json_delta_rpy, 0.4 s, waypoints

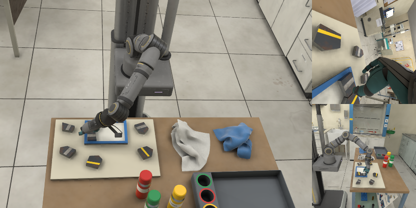R 477 -230 68, -41 -10 -91, 26 -96 -2, 29, tips 12 11 105, 13 67 105, 5 37 54. Base. Camera 1385 -203 1302, -65 17 -75, 10 99 13

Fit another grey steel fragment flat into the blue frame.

{"arm": {"position": {"x": 21.2, "y": -49.3, "z": 13.6}, "rotation": {"roll": 7.5, "pitch": -25.8, "yaw": 18.3}, "grip": 0.42, "thumb": {"thumb_x": 1.0, "thumb_y": -3.4, "thumb_z": 0.0}, "index": {"index_x": 0.1, "index_y": 3.6, "index_z": 0.0}, "middle": {"middle_x": 0.0, "middle_y": -0.8, "middle_z": 7.3}}}
